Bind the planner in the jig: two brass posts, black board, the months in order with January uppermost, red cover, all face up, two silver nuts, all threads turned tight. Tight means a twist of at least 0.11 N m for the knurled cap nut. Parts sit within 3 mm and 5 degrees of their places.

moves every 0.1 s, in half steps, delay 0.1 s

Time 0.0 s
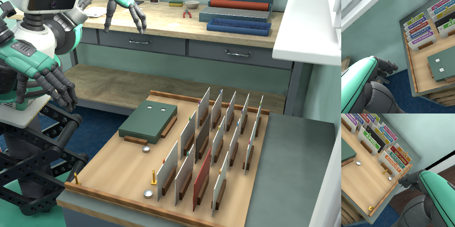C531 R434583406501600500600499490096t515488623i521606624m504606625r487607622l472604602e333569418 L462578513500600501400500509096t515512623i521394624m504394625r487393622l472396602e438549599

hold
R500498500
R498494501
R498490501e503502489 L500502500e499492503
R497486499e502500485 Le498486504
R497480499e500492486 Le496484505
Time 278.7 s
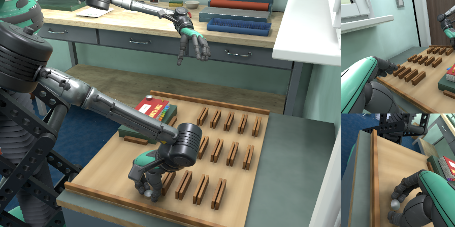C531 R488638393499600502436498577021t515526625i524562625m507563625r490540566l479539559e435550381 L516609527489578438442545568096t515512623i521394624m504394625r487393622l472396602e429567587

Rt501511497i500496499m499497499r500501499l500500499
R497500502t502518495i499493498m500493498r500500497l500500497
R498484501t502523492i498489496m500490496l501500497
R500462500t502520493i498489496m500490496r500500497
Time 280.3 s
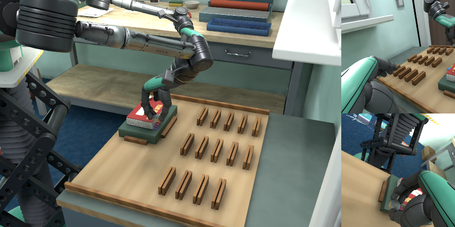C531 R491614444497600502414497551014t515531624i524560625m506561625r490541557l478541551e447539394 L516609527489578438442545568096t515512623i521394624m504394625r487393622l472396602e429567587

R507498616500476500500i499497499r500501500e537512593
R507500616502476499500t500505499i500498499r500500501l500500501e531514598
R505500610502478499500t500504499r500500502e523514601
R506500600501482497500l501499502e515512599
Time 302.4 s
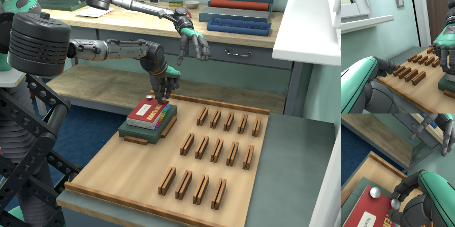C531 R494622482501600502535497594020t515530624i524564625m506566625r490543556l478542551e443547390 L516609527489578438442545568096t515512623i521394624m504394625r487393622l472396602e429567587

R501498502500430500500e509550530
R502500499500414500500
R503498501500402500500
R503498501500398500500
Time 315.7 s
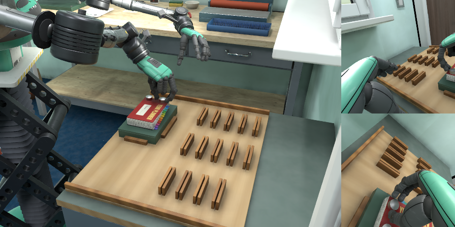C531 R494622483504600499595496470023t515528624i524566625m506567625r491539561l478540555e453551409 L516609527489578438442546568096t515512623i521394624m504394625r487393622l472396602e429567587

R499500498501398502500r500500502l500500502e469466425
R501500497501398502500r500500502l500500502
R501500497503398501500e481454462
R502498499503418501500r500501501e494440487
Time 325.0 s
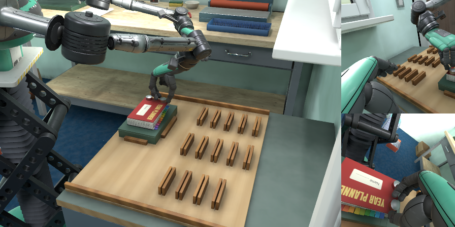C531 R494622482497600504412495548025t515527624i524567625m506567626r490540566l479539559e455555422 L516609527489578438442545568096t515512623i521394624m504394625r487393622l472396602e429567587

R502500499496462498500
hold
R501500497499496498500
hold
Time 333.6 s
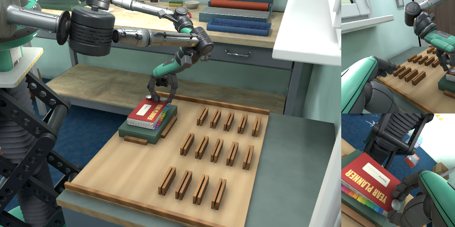C531 R494623482497600501404497526025t515527625i523567625m506567626r490540566l479539560e456555433 L516609527489578438442545568096t515512623i521394624m504394625r487393622l472396602e429567587

hold
hold
Rt500505500i500496500m500496500
Rt500506500i500495500m500494500
Ri500495500
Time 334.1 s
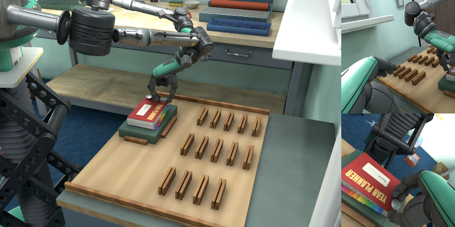C531 R494623482497600501404497526020t515529625i523565625m506565626r490540566l479539560e456555433 L516609527489578438442545568096t515512623i521394624m504394625r487393622l472396602e429567587

Rt500504499i500499500m500498499l500500499
Rt500509497i500498499m500497498r500500497l500500498
Rl501500497
R500500500500504500500t500509498i500495499m500494498r500500497
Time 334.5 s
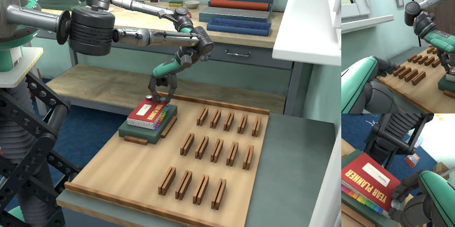C531 R494623482497600501404497526015t515533624i524563625m507564626r490540564l479539558e456555433 L516609527489578438442545568096t515512623i521394624m504394625r487393622l472396602e429567587

R499500498500520500500t501509498i499494499m499493498r500500497l501500497
R497500499500538500500t501510497i499494498m499492497r500500497e500496455
R499500498500558500500t501510497i499496499m500494498r500500497l500500498
R498500497500572500500t501509497r500500497l500500498
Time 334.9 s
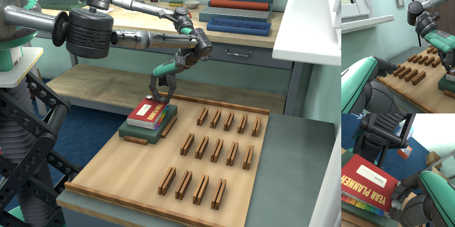C531 R494623482498600501411498545014t515533624i524561625m506563625r490540561l480539555e456554428 L516609527489578438442546568096t515512623i521394624m504394625r487393622l472396602e429567587

R498500497503578501500l500500498
R497500499503578501500r500501498l500501498e476496409
R497500499502580499500t502508498
R497500499500580500500i499497499r499501498l500501499
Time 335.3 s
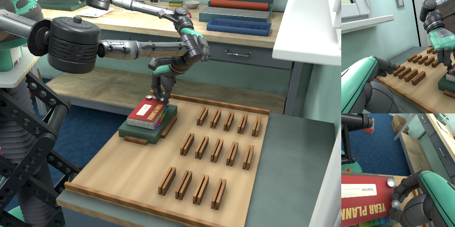C531 R494623482499600503450497587014t515533624i524561625m507563626r491540558l479540553e452554409 L516609527488578438442545568096t515512623i521394624m504394625r487393622l472396602e429567587

R499500498500578500500r499501499l500501499e469482432
R499500498502578499500
R499500498502574499500r500502499l500501499e483460459
R499502498500570500500l500501499
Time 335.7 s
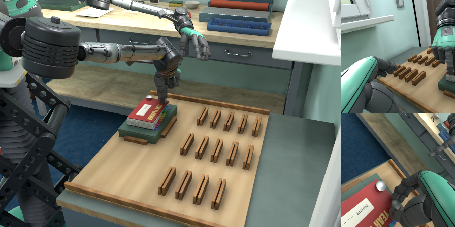C531 R494623482500600503506497600015t515533624i523562625m507563626r490541557l478541552e446551395 L516609527489578438442546568096t515512623i521394624m504394625r487393622l472396602e429567587

R499502498499564498500e495458484
R499500498499558498500e494478487
R497500499500558500500
R497502499500562500500
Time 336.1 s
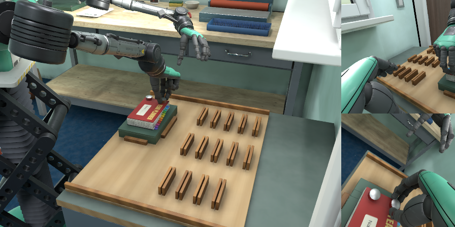C531 R493623482502600503550497586014t515533624i523562625m507564626r490543556l478542551e444543391 L516609527488578438442546568096t515512623i521394624m504394625r487393622l472396602e429567587

R499500498500568500500
R499500498500574500500
R500500500499578498500
R502500499499580498500
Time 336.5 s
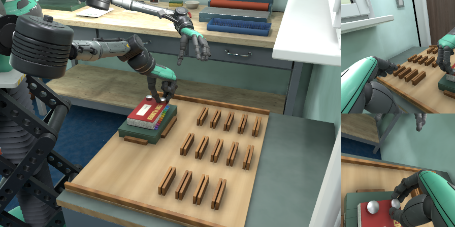C531 R493623482503600502586496551015t515534624i523563626m507564626r490543556l478542551e444549390 L516609527489578438442545568096t515512623i521394624m504394625r487393622l472396602e429567587

R502500499500580500500e522528550
R502500499498580501500t502504499m499495498
R500500500497580499500r500500501l501500501
R500500500499580498500t501505499i500497499l501499502e520528570
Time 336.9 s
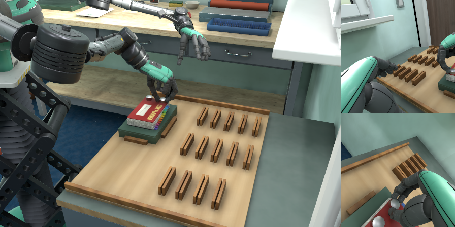C531 R493623483504600501600496494015t516532624i524562625m506563625r490543556l478542551e448555400 L516609527489578438442546568096t515512623i521394624m504394625r487393622l472396602e429567587

R502498499500578500500m500497499r500499502
R502498499498578501500t501507498
R500500500497578499500e510524572
R500500500497566499500
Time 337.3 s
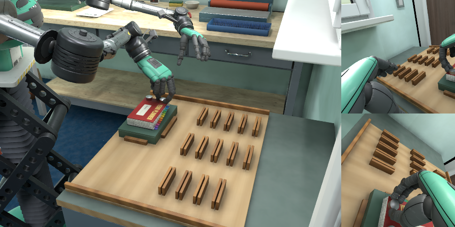C531 R494623483503600499579497439015t515532625i524562625m506562625r490542558l479541553e451562414 L516609527489578438442545568096t515512623i521394624m504394625r487393622l472396602e429567587

R502498499500548500500
R502498499500528500500i499497499
Rt503508498
Rt503510498i499496499m500497499r500501499
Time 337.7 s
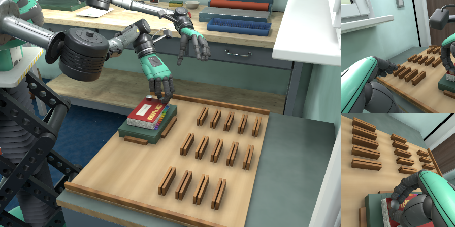C531 R494623483503600497557496418015t515532624i524562625m506562625r490542558l479541553e452565424 L516609527489578438442545568096t515512623i521394624m504394625r487393622l472396602e429567587

Rt503509498l500501499
Ri499497499
Rt501503499i500499500m500499500
Rt500499500i500501500m500501500r500499501l500499501
R500500500500498500500t500499500i500501500m500501500
R500498500t500499500i500502500m500502500
R499498498500486500500t500498500i500503500m500503500
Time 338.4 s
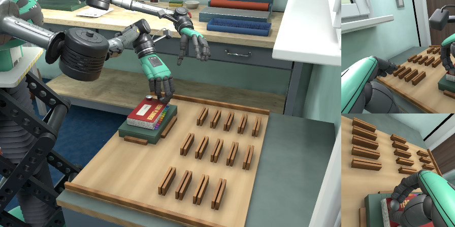C531 R494623483503600497558496418018t514530625i524563625m506563625r490542558l478541553e452565424 L516609527489578438442545568096t515512623i521394624m504394625r487393622l472396602e429567587

R499498498500470500500t501497500i500503500m500503500
R497498499500448500500
R497498499500428500500r500500502l501500501e498470437
R499498498500418500500i500501500r500499504l501498503
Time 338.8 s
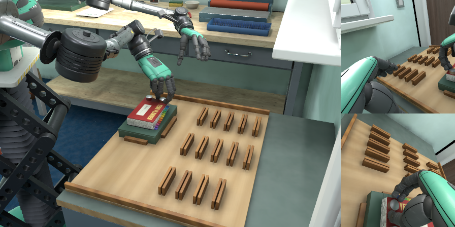C531 R494622483503600498579496439024t515527625i524566625m506566625r490542559l478540553e452563419 L516609527489578438442546568096t515512623i521394624m504394625r487393622l472396602e429567587

R498498497501416502500r500499505l501498503
R496500498501418502500r500499505l500498503e479470426
R497502499500418500500r500500502l500500502
R499502498502432499500r500500502
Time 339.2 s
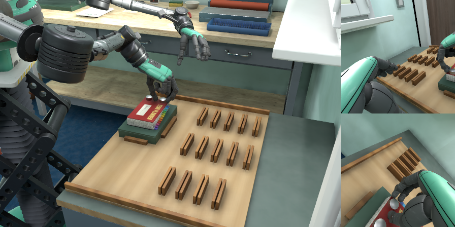C531 R493622482504600499600496496024t515527625i524566625m506566625r490540564l479538557e449557403 L516609527489578438442545568096t515512623i521394624m504394625r487393622l472396602e429567587

R499502498503450501500l500500501
R502500499501470502500l500500502
Rl500501502
R500500500500498500500
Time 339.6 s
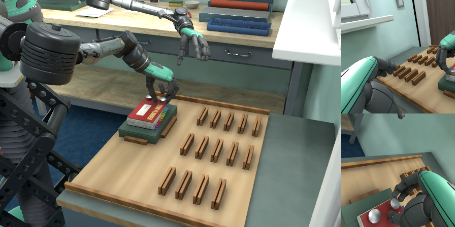C531 R493623482504600501596496529024t515527625i524567625m506566625r490540566l479538559e445553394 L516609527489578438442545568096t515512623i521394624m504394625r487393622l472396602e429567587

hold
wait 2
R500502500t500506500i500496500m500495500
R500504500i500495500e503496501
Ri500495500m500495500
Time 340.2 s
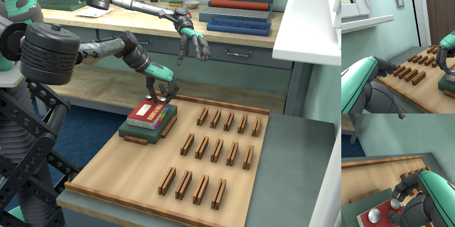C531 R493623482504600501596496529023t515527625i524566625m506565626r490540566l478539560e445553394 L516609527489578438442545568096t515512623i521394624m504394625r487393622l472396602e429567587

R500504500500502500500t500506498i499499499m500498498
R500504500500512500500t501512496i499496498m500495497r500500498l501500498
R498504501500526500500t502516495i498493498m499493497r500500497
R499502503500542500500t502521493i498490497m499490496l501500497
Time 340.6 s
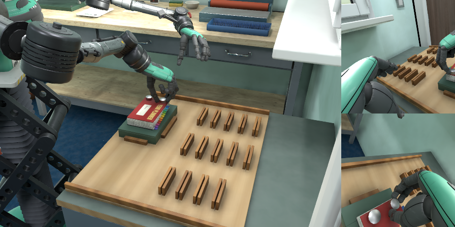C531 R493623482504600501597496526016t515532624i524564625m506563625r490540565l478539559e446553395 L516609527489578438442545568096t515512623i521394624m504394625r487393622l472396602e429567587

R501502502500554500500t504528488i498486495m499485494r499500497
R500502500499558498500m500486494r499500497l501501498e518518548
R500502500499556498500t506526489r500500497l501501498
R502500499500548500500t506524490i498488496r500500497l500501498
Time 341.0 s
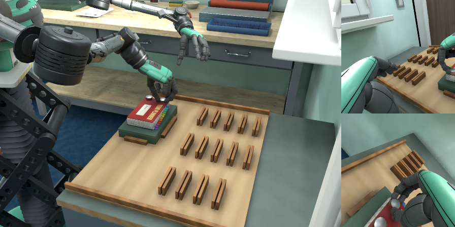C531 R493623483504600500599496490012t513535623i524562625m506562625r490540562l478540556e449557403 L516609527489578438442545568096t515512623i521394624m504394625r487393622l472396602e429567587

R502500499500536500500t506519493i498491497m499489495r500500497l500500498
R500500500500518500500r500501497l500500498
R500500500500506500500t506516495i498493498m499491496l501501498
Rt506513496i498495499m500493497l501501498
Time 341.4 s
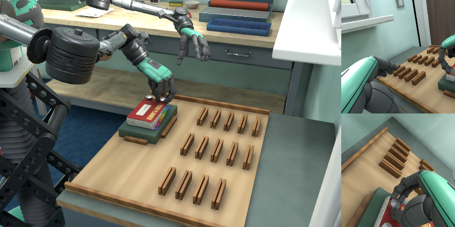C531 R493623483504600499593496464012t513534624i524561624m506562625r491540558l477540553e450560409 L516609527489578438442545568096t515512623i521394624m504394625r487393622l472396602e429567587

Rt506514495i498494498m500492497r499501499
R500502500500504500500t505515495i498493498r499501499l500501498
R502502499500524500500r499502499
R502500499500540500500t505517494i498492497m499491496e507510538
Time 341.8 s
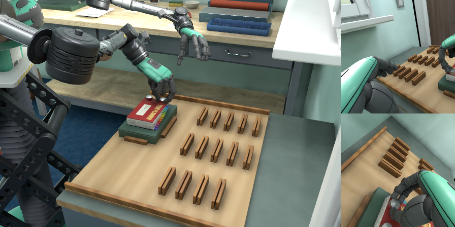C531 R493623483504600499593496463013t514533624i524562625m506562625r490541556l477542552e450560410 L516609527489578438442545568096t515512623i521394624m504394625r487393622l472396602e429567587

R500500500498530501500t506518494
R500500500498512501500
Rt505519493i499491497
Rt506520493m500490496
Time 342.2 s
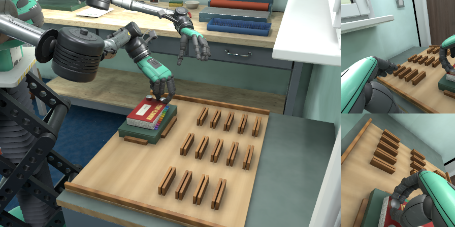C531 R493623483503600498584497446013t514533624i523562625m506561625r490543556l476542551e451562415 L516609528489578438442546568096t515512623i521394624m504394625r487393622l472396602e429567587

R502500499499508498500
R503500501499540498500
R503500501502568499500m500491496
R503500501500552500500
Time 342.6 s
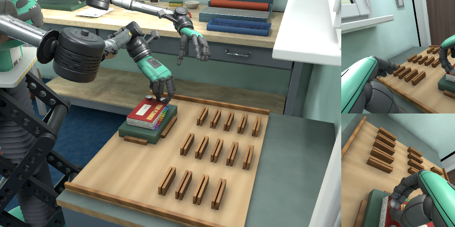C531 R493623483503600498576496436013t514533624i524562625m506561624r490543556l476542551e452563418 L516609527489578438442545568096t515512623i521394624m504394625r487393622l472396602e429567587

hold
Rt506519494m500492497
Rt507518494
Rt505514496i498494499m500494498
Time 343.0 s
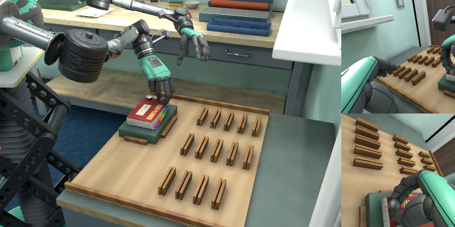C531 R493623483502600497560496420013t513533624i524561625m506561625r490543556l476542550e452566424 L516609527489578438442546568096t515512623i521394624m504394625r487393622l472396602e429567587

R502498499t502505499i499498500m500498499l501500500
R502496499t500499500i500501500m500500499l500500501
Rm500501500l499500500
R500496500502496499500t500499500i500502500m500502500
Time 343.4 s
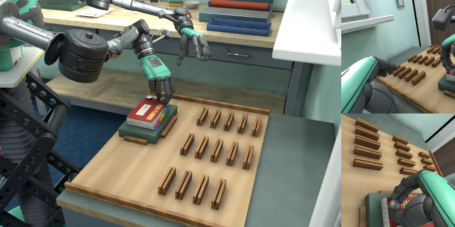C531 R494623483502600497560496420015t513532624i524562625m506562625r490543556l476542551e452566424 L516609527489578438442545568096t515512623i521394624m504394625r487393622l472396602e429567587

R500496500502482499500t501499500i500503500m500502500e504486483
R499496498500466500500t501498500m500502500l501500500
R499498498498446501500i500501500
R497498499500428500500m500501500r500499501l501500501
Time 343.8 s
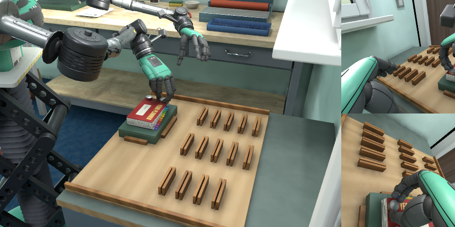C531 R494622483503600498570496429020t513529624i524565625m506564625r490543556l476542551e452564420 L516609527489578438442545568096t515512623i521394624m504394625r487393622l472396602e429567587

R497500499500420500500t501499500m500501500r500498504l502497503e490470428
R497500499500420500500t501499500i500501500m500501500l502497504
R499500498501420502500t501499500m500501500r500499507l501499503
R498502497501422502500t501499500l501500502e476472432
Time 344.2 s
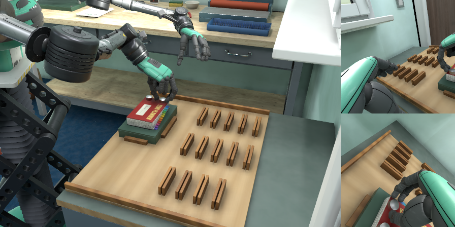C531 R494622483504600499597496478022t514528624i524565625m506566625r490541559l478540553e450558406 L516609527489578438442545568096t515512623i521394624m504394625r487393622l472396602e429567587

R499502498502436499500r500500504l501500502
R499502498502456499500r500500502
R500500500501476502500r500500502l500500502
R500500500501490502500
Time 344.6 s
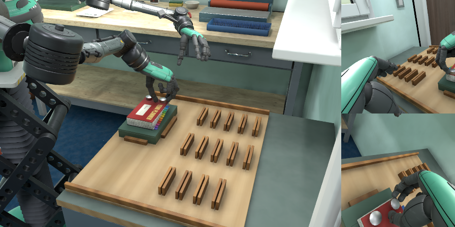C531 R493623482504600501597496525024t515527624i524566625m506566625r490541564l479539556e446554395 L516609527489578438442545568096t515512623i521394624m504394625r487393622l472396602e429567587

Rl500500502
hold
Rl501500502
R500500500
hold
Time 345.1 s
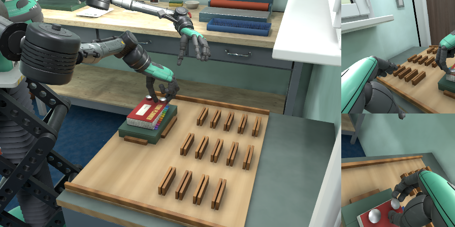C531 R493623482504600501596496529024t515527624i524566625m506566625r490541566l479539559e445553394 L516609527489578438442545568096t515512623i521394624m504394625r487393622l472396602e429567587

hold
hold
R499500503
hold
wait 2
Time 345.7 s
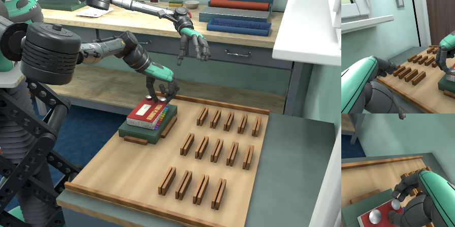C531 R493623483504600501596496529024t515527624i524566625m506566625r490541566l479539560e445553395 L516609527489578438442545568096t515512623i521394624m504394625r487393622l472396602e429567587

R499502498t500505500i499496500m500496500
R499504498
R500504500i500496500m500496500
R500504500500502500500i500499500m500499499
R500504500500512500500t502514496i499495498m500494497r500500498l501500498
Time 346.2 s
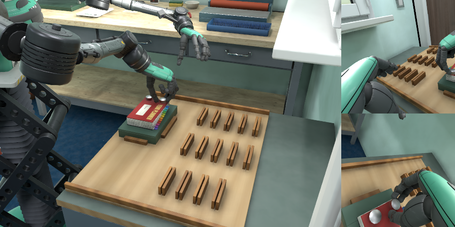C531 R493623483504600501596496529020t515529625i524563625m506564626r490540566l478539560e445553395 L516609527489578438442546568096t515512623i521394624m504394625r487393622l472396602e429567587

R500504500500526500500t503524491i498490496m499489495r500500497
R500504500500542500500t504528488i498487495m499487494r500500497l501500497e513514532
R500502500499554498500t504527488i498487495m499486494r500500497
R502502499499558498500t505527488i498486495m500484493r500500497l501501498
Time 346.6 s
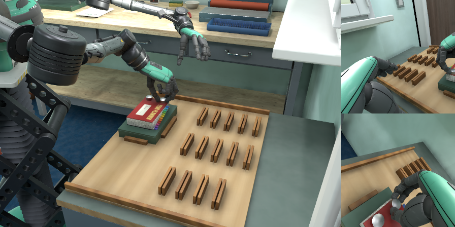C531 R493623483503600501600496506013t514535623i524561624m506563624r490540563l479539557e447555398 L516609527489578438442545568096t515512623i521394624m504394625r487393622l472396602e429567587

R502502499500556500500r500500497l501501498e516518549
R502502499500548500500t505526489m499485494r500500497l501501498
R502500499498534501500t506524490i497489496r500500497l500500498
R501500497498518501500t507522491i497490497m498486494l500500498
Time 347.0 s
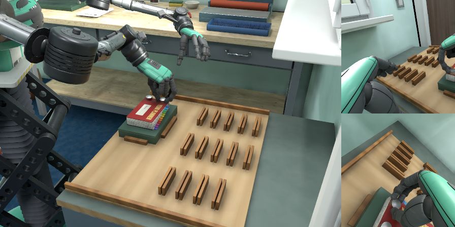C531 R493623483504600500595496469012t512535623i524560624m507564625r491540560l478540555e450559407 L516609527489578438442545568096t515512623i521394624m504394625r487393622l472396602e429567587

Rt507520492i498492497m500488495r500501498l500501498
R501500497499502498500t507519493l501501498
Rt507517494i498492497m500490496
Rr499501499l500501498
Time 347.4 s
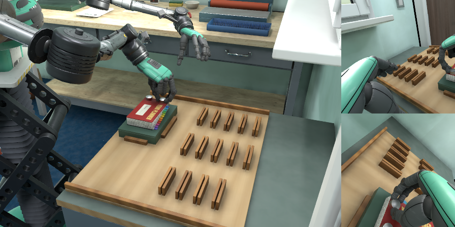C531 R493623483504600499593496464013t513534623i524561624m507563625r491541557l478541552e450560410 L516609527489578438442545568096t515512623i521394624m504394625r487393622l472396602e429567587

R500502500500504500500t506517494
R502502499500524500500
R502502499500542500500t507519493m500489495r499502500
R500502500500532500500t508520493i498491497
